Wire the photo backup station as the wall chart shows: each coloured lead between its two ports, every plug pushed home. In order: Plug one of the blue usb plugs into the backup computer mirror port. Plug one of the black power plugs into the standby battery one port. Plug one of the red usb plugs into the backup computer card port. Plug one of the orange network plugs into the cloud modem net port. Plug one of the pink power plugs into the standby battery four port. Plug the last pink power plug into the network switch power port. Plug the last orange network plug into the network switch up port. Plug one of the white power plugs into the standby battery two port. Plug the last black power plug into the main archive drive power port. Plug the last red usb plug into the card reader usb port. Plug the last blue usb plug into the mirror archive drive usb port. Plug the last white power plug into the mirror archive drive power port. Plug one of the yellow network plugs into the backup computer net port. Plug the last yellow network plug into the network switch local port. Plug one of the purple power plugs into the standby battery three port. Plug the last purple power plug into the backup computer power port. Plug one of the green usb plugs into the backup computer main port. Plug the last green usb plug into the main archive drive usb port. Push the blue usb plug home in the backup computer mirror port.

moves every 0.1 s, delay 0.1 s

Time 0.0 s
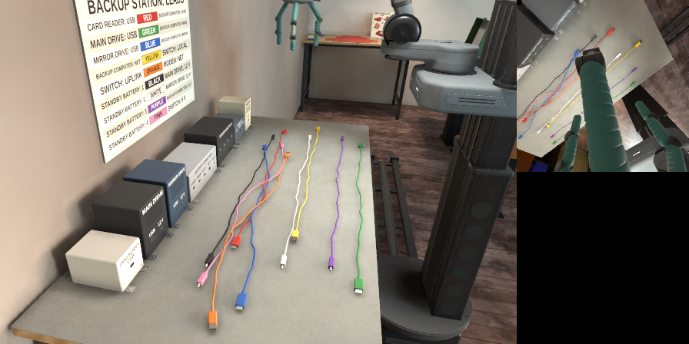C526 R533550577500600499522500598128e589466563

hold
B500503504
B500509513
B500519526
B501528540
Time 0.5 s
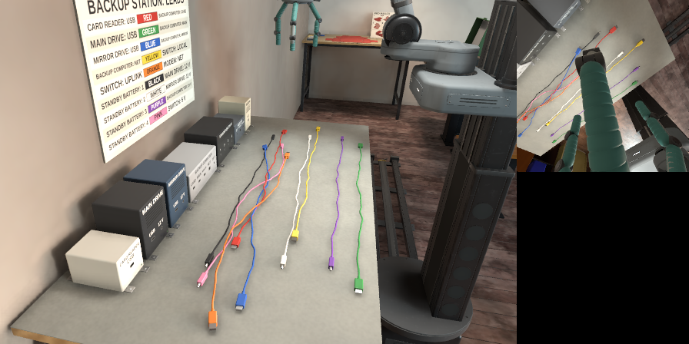C526 R531550572500600499519501598128e588466560

B502537551
B503544560
B506549568
B510552573
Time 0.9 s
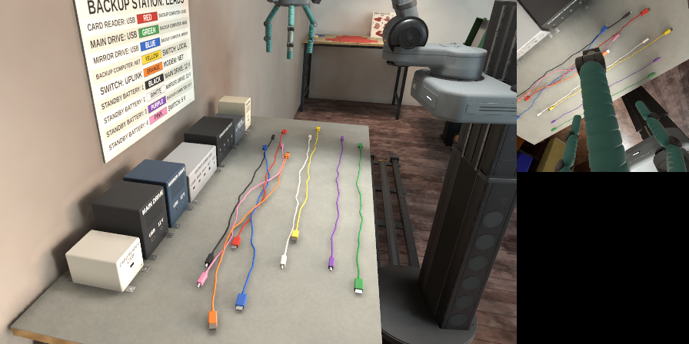C526 R524550533500600499503501600128e582466535

B512553575
B515552574
B518549572
B518544567
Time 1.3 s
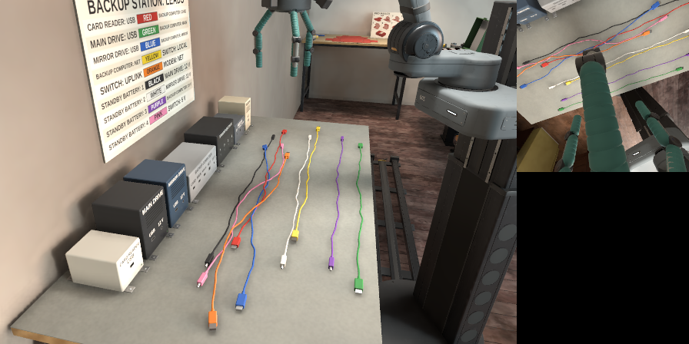C526 R519550479500600500480500598128e576466494

B518538560
B517531551
B515524540
B511515527
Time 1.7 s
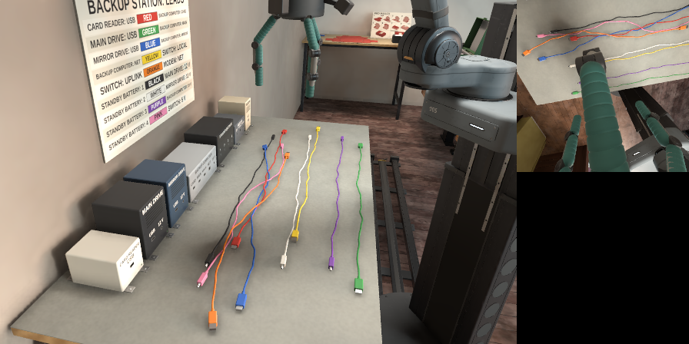C526 R521550439500600500464500593128e575466462

B505507513
hold
hold
hold
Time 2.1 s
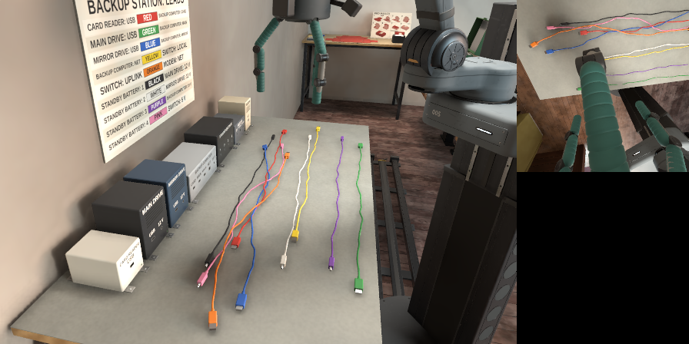C526 R521550431500600500460500592128e575466453

hold
hold
hold
hold
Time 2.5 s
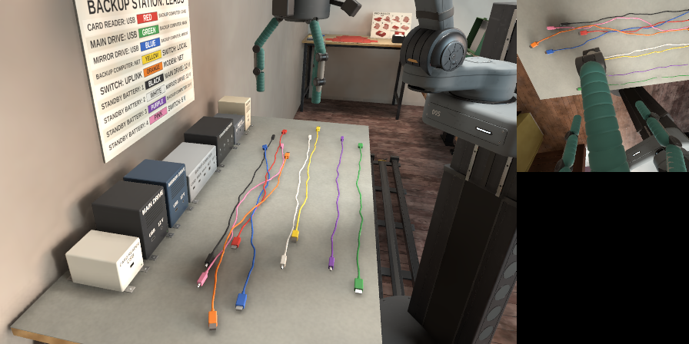C526 R521550431500600500460500592128e575466453

hold
hold
R500501500
R500506500e500506500
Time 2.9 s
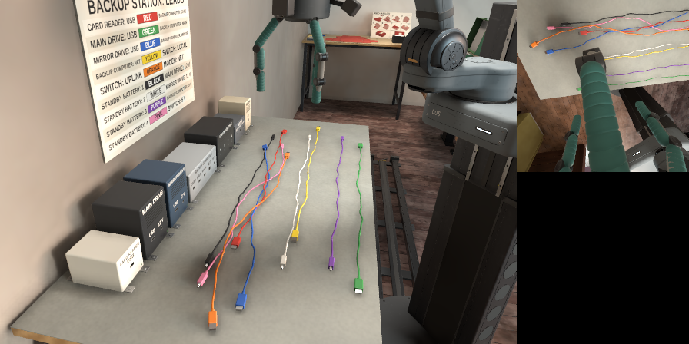C526 R521550431500600500460500592128e575466453

R500513500e500513500
R500517500e500518500
R500514500e500515500
R500507500e500508500
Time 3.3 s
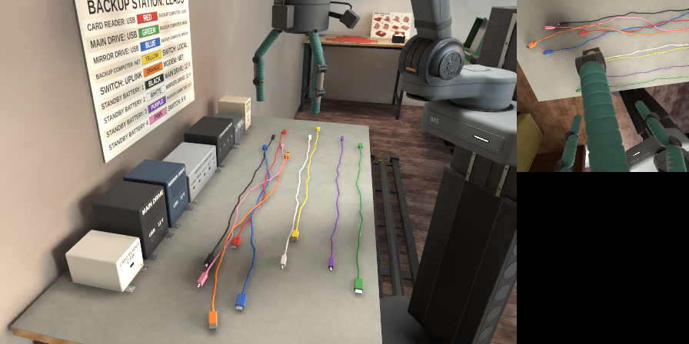C526 R521556431500600500460500592128e575471453

hold
hold
hold
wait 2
R498502501500500501500
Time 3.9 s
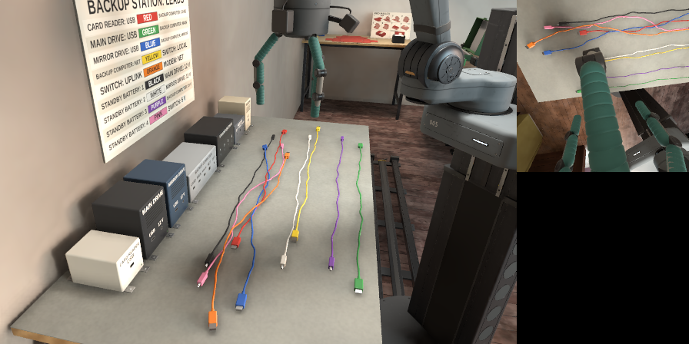C526 R521557431500600500460500592128e575473453

R493505504501500502500
R488508507501500504500
R484511509502500505500e499501495
R481513511502499507500e500501492
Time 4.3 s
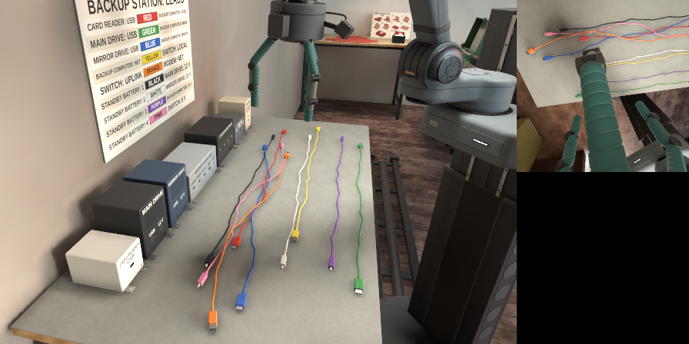C526 R517560433496600501461498592128e574473453

R478516512502499509500e500501493
R475518515503499510500e499501494
R474518518503499511500e499502494
R475518518502499512500e500502494
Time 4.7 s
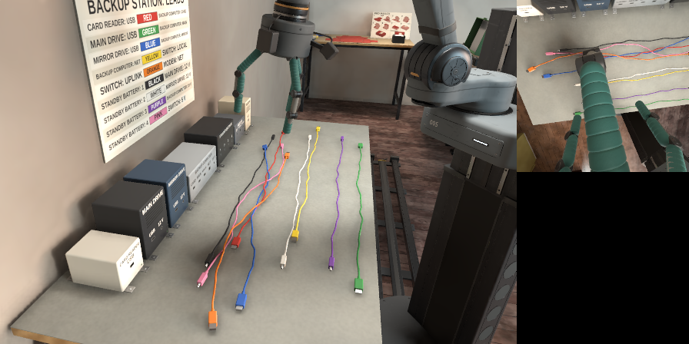C526 R507567439484599504460489591128e573474450

R477518518502498513500e501502494
R479517518503498513500e501502494
R481516518502498514500e502503495
R484514517501498514500e504503496
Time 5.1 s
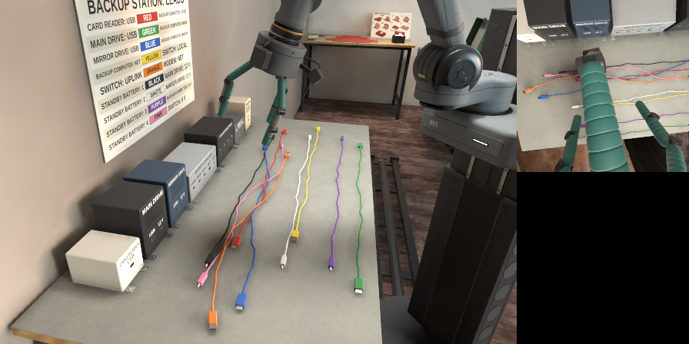C526 R497575447466594507460480590128e572475448

R489512515501498514500e505503497
R493509513501498514500e505503497
R497507511501498513500
R500505509500498512500
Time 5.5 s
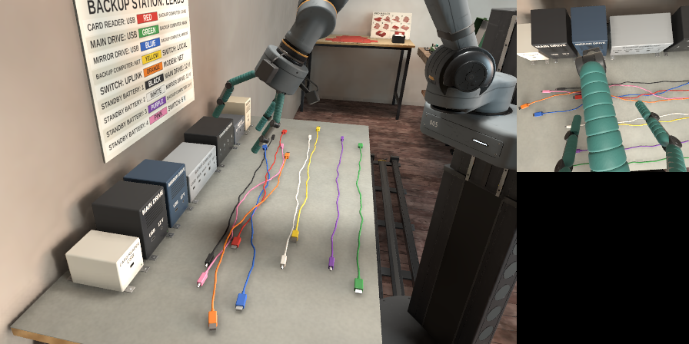C526 R493580454448585506463471588128e574476447

R503503507500498511500
R505500506499498511500
R507499505499498510500
R506498504499499508500
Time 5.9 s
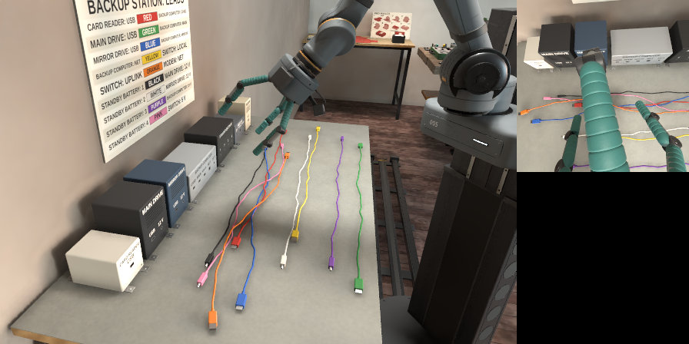C526 R494581456434575503465466587128e576478448

R506498502500499507500
R505498501500499506500e507502500
R505498500499499504500
R504499500499500502500
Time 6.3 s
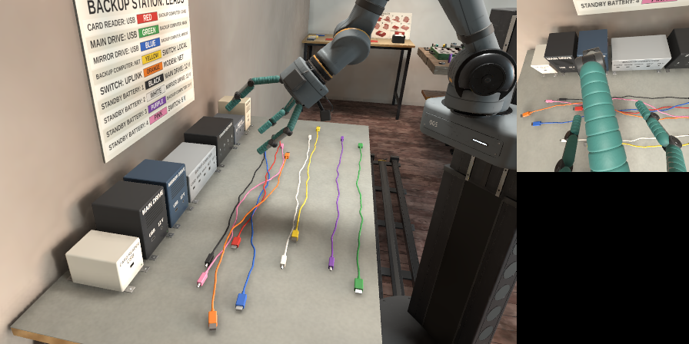C526 R497580457427568501467463587128e579478449

R501500501500500501500
hold
hold
hold
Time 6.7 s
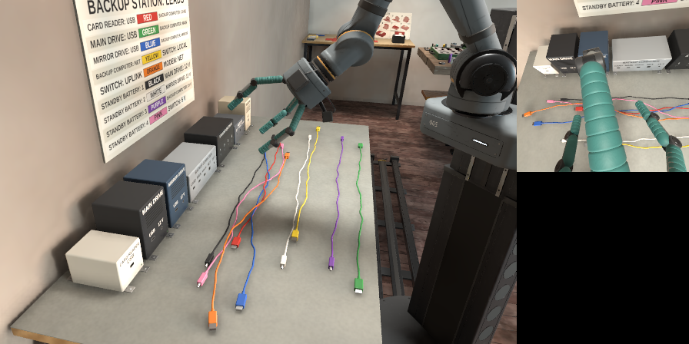C526 R497580457426567501467463587128e579479449

R504499519500503500460e503501507
R508500538500506500460e507503513
R511500549500507500460e506502519
R512499551500507500460e503501522
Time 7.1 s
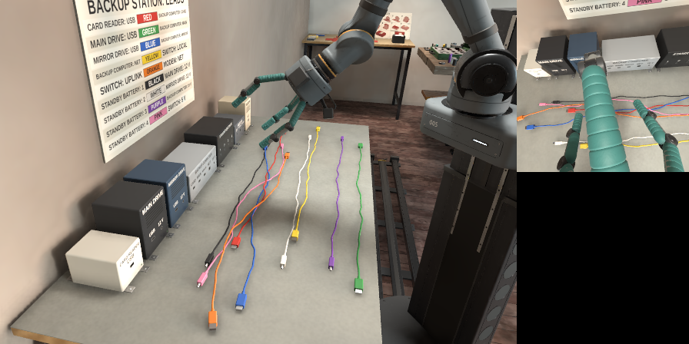C526 R500580468426567505472463589117e581479452

R511500552500507500460
R511500553500508500460
R512500553500508500460
R512500553500508500460
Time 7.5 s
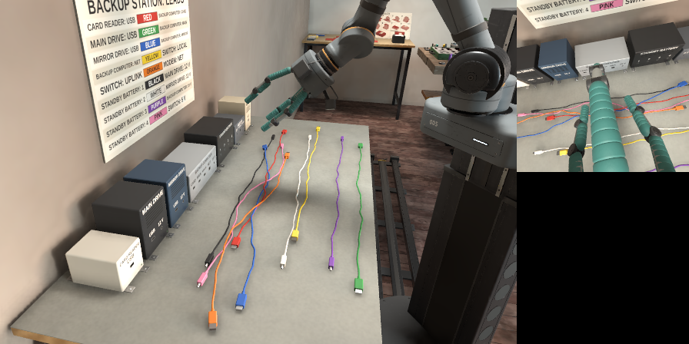C526 R505580490427567513482463591082e582479462

R511500553501508500460
R511500552501508500462
R512500552500508500500
R512500553500508500500
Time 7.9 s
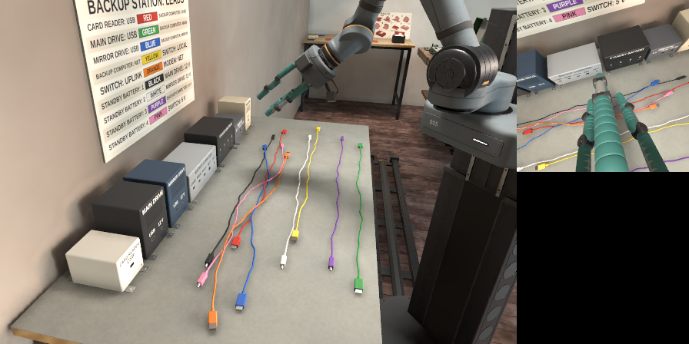C526 R510580513429567521493463592045e582479474

R511499552500507500500
R511500549500507500500
R509500540500506500500
R507500529501505500500
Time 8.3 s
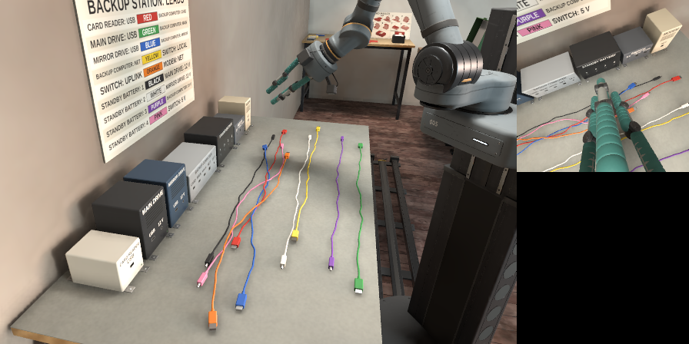C526 R515580535431567529503463593030e581481485

R504499516501503500500
R502499506
R500499501
hold
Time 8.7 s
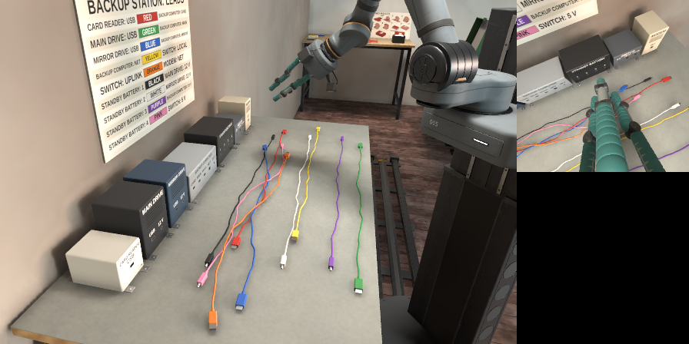C526 R517580541432567531506462593030e582481490

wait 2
R498508505500506500500
R496516510500513500500
R495521511500517499500
R496521512500518499500
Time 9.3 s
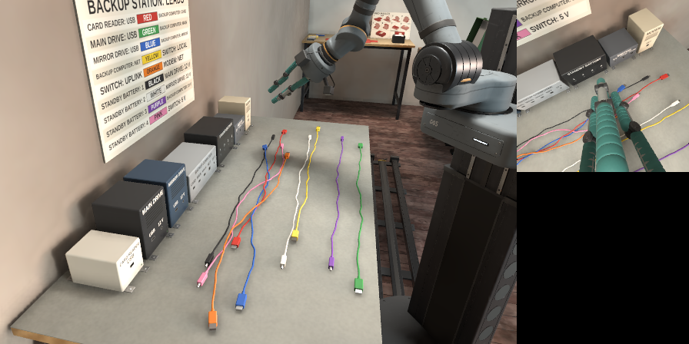C526 R516583544435566537514463592030e579484489

R497522512500518500500
R497522513500518500500
R496522513500518500500
R495523512500519500500
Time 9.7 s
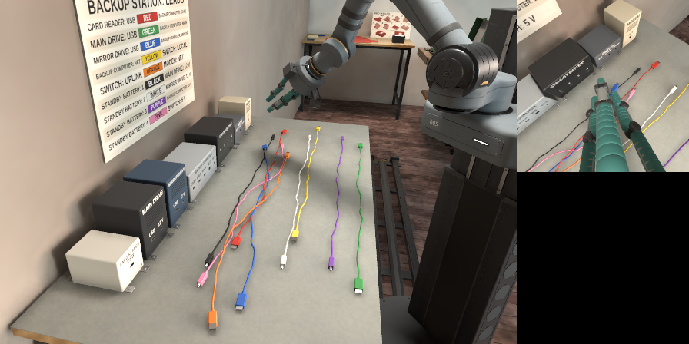C526 R514592549447567552537463585030e573493487

R496523511501519499500
R497522511501519499500
R497522512500518500500
R497522512500518500500
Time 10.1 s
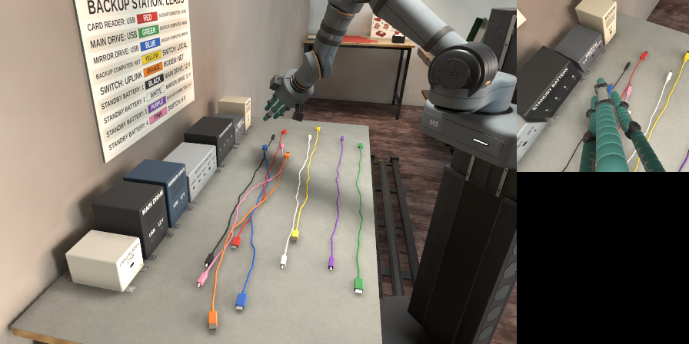C526 R512602554463567564559463572030e561502486

R497522512501518499500
R496522511501518499500
R496523511500518500500
R497522511500517500500
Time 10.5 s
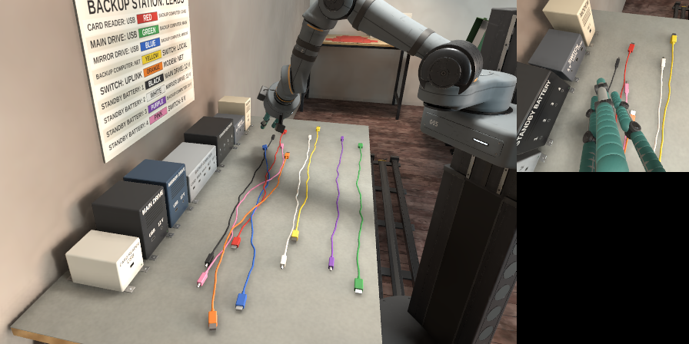C526 R510612559482567572575463554030e548511489

R498518509500514500500
R498513506500510500500
R499508503500506501500
R499504502
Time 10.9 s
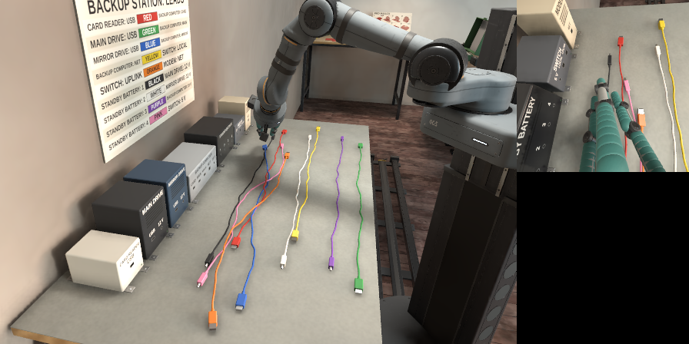C526 R509620563498567574585462537030e539521492

hold
R500500500500499500500
hold
hold
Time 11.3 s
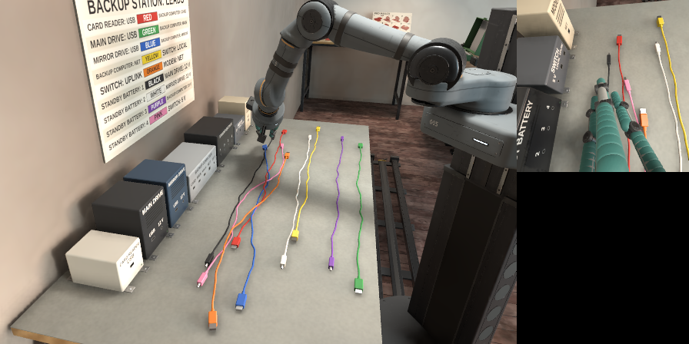C526 R509621564498567574586463535030e538522493

R499512502498498500500
R499524504497496500500
R499526505497496500500
R499522503
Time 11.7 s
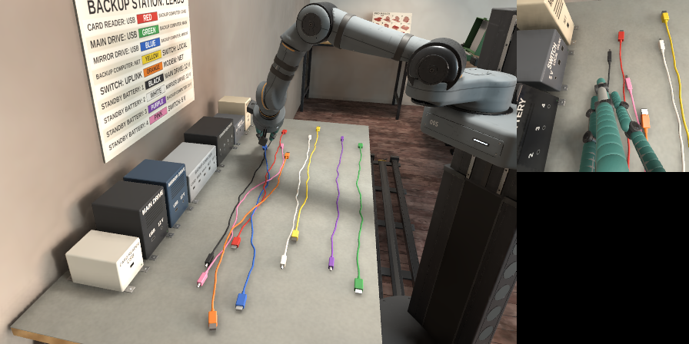C526 R509626564496569573585464539030e538525495

R500516501499499500500
R500511499
R500506500
R500502500
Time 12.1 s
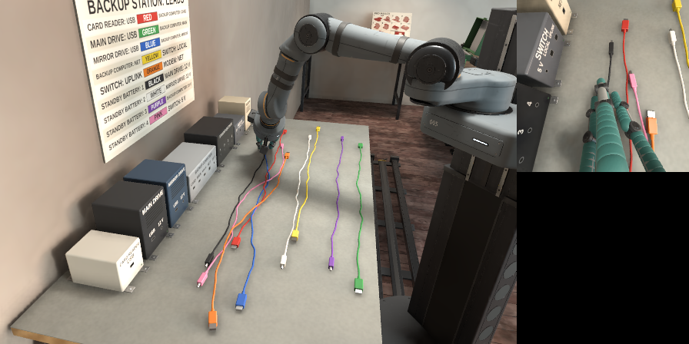C526 R508633565495570571584464541030e537531497

hold
hold
R500498499
R499496498
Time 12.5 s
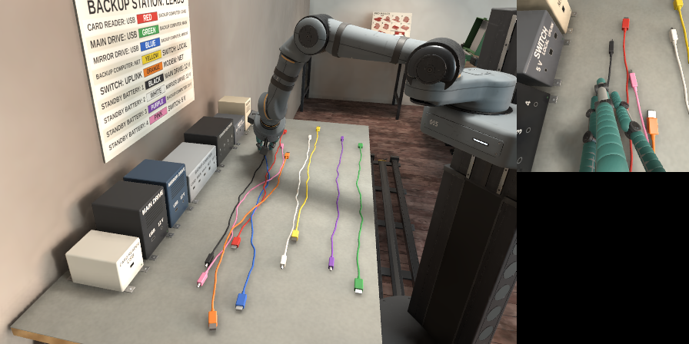C526 R508634565495570571584464541030e537531497

R499497497498502500500
R500500497497504500500
R500501498
hold
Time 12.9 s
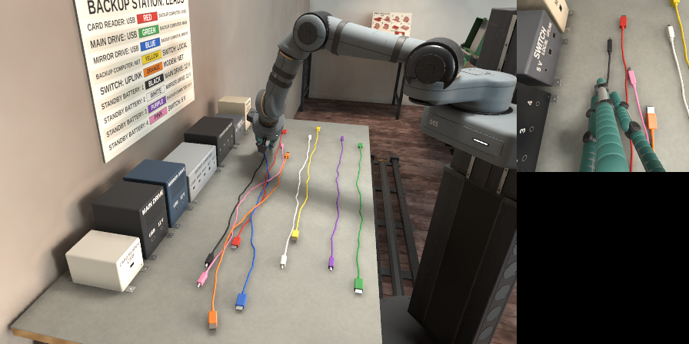C526 R508633564497572569585465539030e537529497

hold
R500502504504498500500
R500505508507496500500
R501504505505497500500
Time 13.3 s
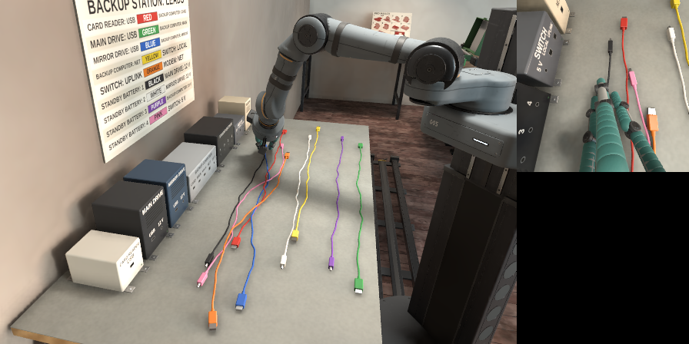C526 R508634565496569572584464539030e537530496

R501502503
hold
R501502503500500500500
hold
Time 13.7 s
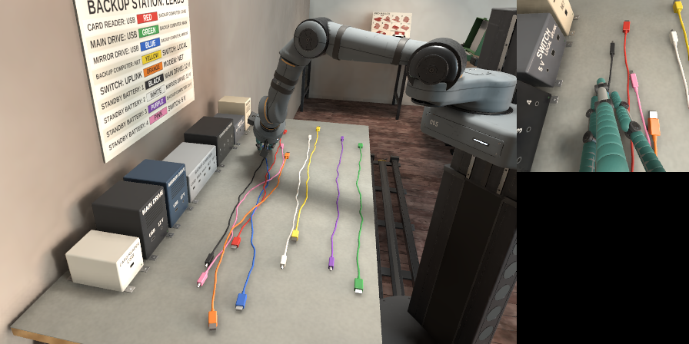C526 R508634565494567574584463540030e537533496

R501502502
R501502502500500500490
R501503502500500500490
R500503502500500500471
hold
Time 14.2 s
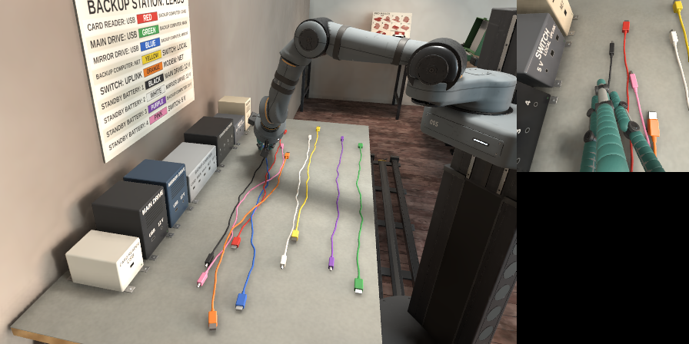C526 R509634565494567574584463540024e537533496

hold
hold
R499488499500499500500
R499475498500497500500
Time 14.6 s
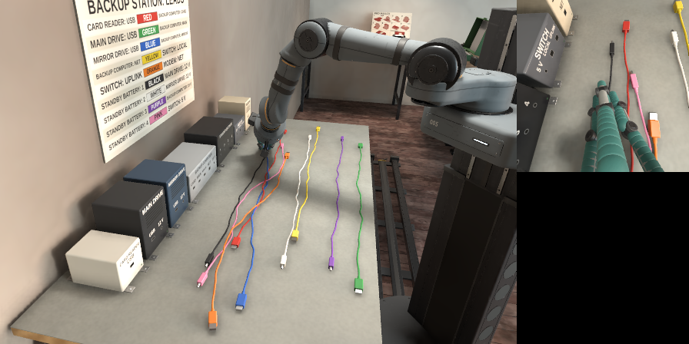C526 R508634566494567574584463540021e537533496

R498469495500493500500e513473492
R496471492500489500500
R494475489501485500500
R493479488501483500500
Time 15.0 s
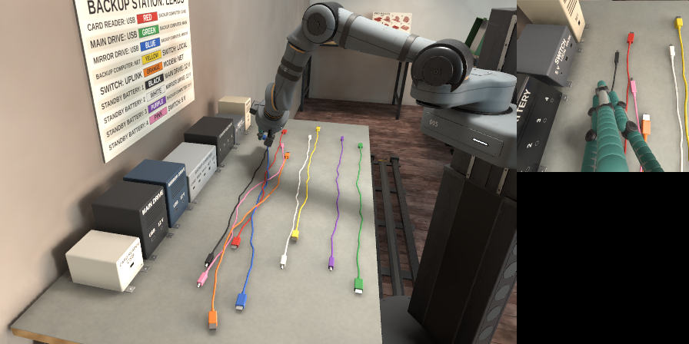C526 R507623564486567573579463549020e543522493

R492485487500482500500
R492490485499481500500
R493495484500481500500
R493498484500481500500
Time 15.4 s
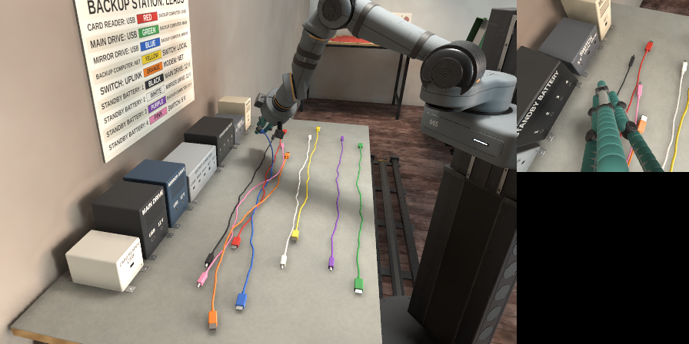C526 R504615558467567567563463568020e551515490

R492500484500481500500
R492500484500480500500
R493500484500480500500
R493500483499480500500
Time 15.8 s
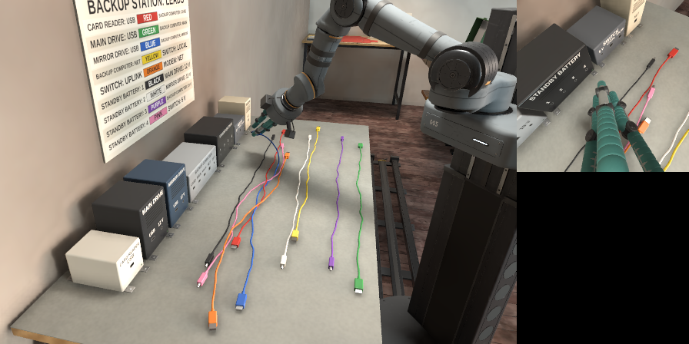C526 R501615551450567555541462583020e558514491

R492500482499481500500
R493501482499481500500
R493501482499480501500
R493500481499480501500
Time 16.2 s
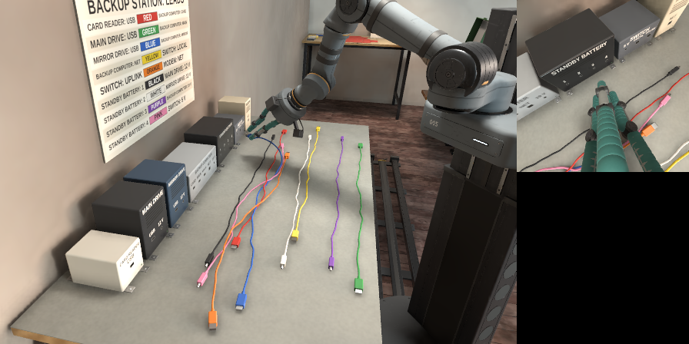C526 R498615543437567539517462591020e562512495

R492500479500480500500
R491500474500481500500
R490500464499483500500
R489500455500485501500
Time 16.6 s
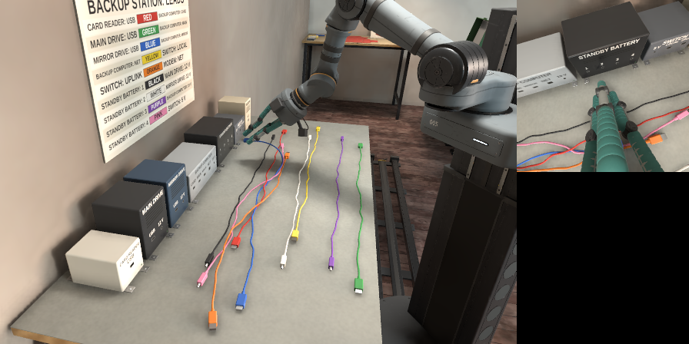C526 R495615534429567519490463592020e562511501

R489499449500489501500
R488498448
R487498450500503500500
R486498455500509499500
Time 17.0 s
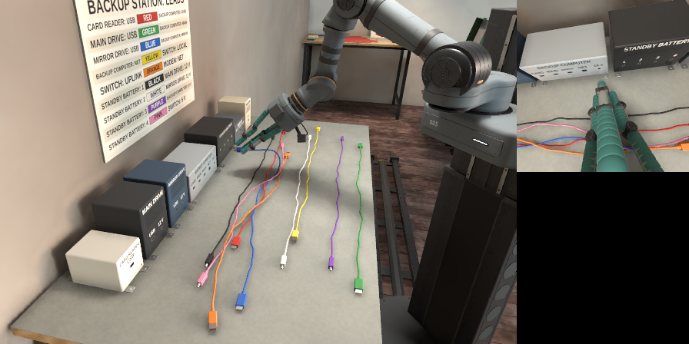C526 R490615513426567508476463590020e559510493

R484502465500510499500
R480506477500508500500
R478508491500505500500
R481508499
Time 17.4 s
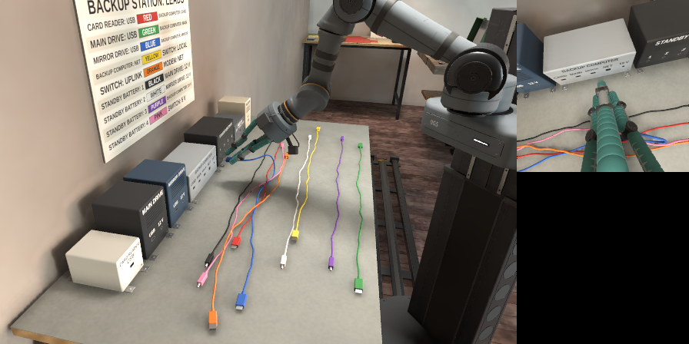C526 R483616497428567516487463592020e555511475

R489505502
R496502501
hold
hold
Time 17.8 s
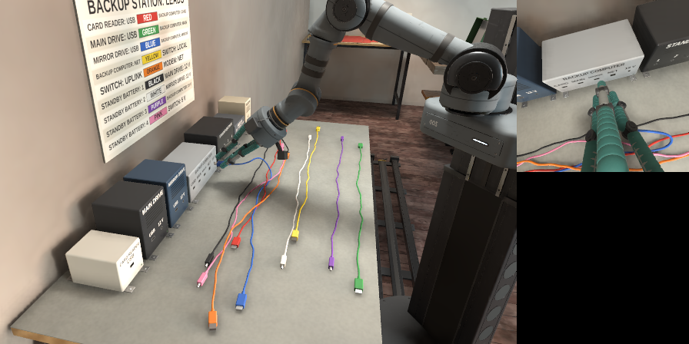C526 R478618497428568518488463592020e552514473

R497509499498503503500
R494517497497505505500
R492519495
R491516496
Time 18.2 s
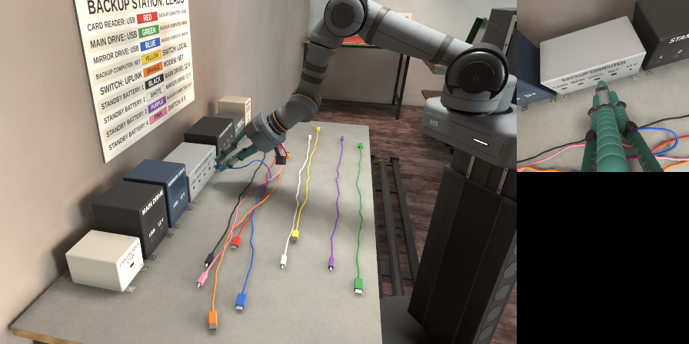C526 R476622497427565519493465594020e550519473

R492511499500501500500
R493506500
R494503500
R494501501
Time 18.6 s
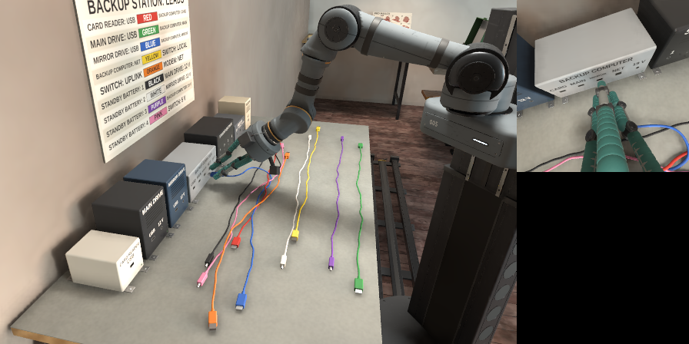C526 R473627496426565520495465594020e548524472

R494500501
R494499502
R493499502
R492499502
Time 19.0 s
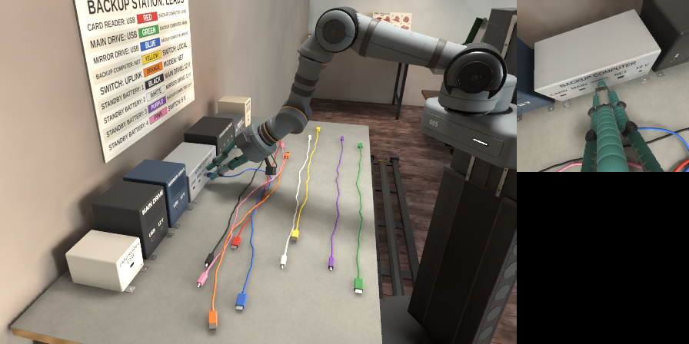C526 R470627496427565520495466594020e546525472

R490499502
R488499502
R489499502
hold
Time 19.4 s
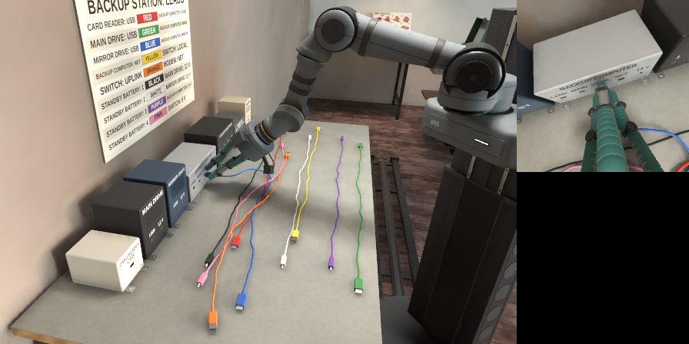C526 R469627496428566519495466594020e545525472

hold
R496499501
R501499500
R502499500
